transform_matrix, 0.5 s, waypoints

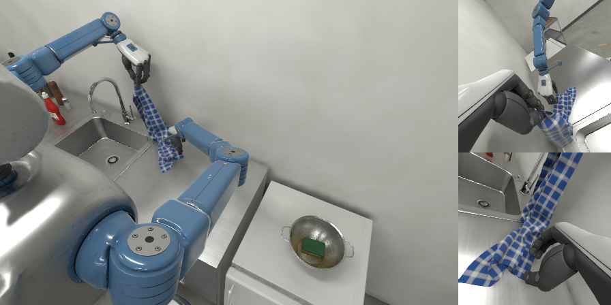R 790 248 114, 0 1 -100, 60 80 1, 43, tips 21 34 177, 34 99 178, 9 99 178, -14 57 94, -30 55 85. L 823 452 457, 0 -1 -100, 0 100 -1, 0, tips 23 -50 175, 34 -66 177, 8 -63 174, -14 -61 79, -31 -60 72. Camera -10 -437 1149, 63 29 -72, 45 -89 3
right matrix: -0.797 0.604 0.000 0.790 0.604 0.797 0.015 0.248 0.009 0.012 -1.000 0.114; gripper: 0.043; thumb: 0.021 0.034 0.177; index: 0.034 0.099 0.178; middle: 0.009 0.099 0.178; ring: -0.014 0.057 0.094; little: -0.030 0.055 0.085
left matrix: -1.000 -0.002 -0.002 0.823 -0.002 1.000 -0.006 0.452 0.002 -0.006 -1.000 0.457; gripper: 0.000; thumb: 0.023 -0.050 0.175; index: 0.034 -0.066 0.177; middle: 0.008 -0.063 0.174; ring: -0.014 -0.061 0.079; little: -0.031 -0.060 0.072

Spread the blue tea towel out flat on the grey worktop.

right matrix: -0.777 0.630 0.007 0.793 0.630 0.776 0.019 0.254 0.006 0.019 -1.000 0.080; gripper: 0.044
left matrix: -1.000 -0.002 -0.001 0.823 -0.002 1.000 -0.006 0.451 0.001 -0.006 -1.000 0.458; thumb: 0.025 -0.076 0.165; index: 0.029 -0.054 0.171; middle: 0.007 -0.054 0.169; little: -0.030 -0.059 0.072
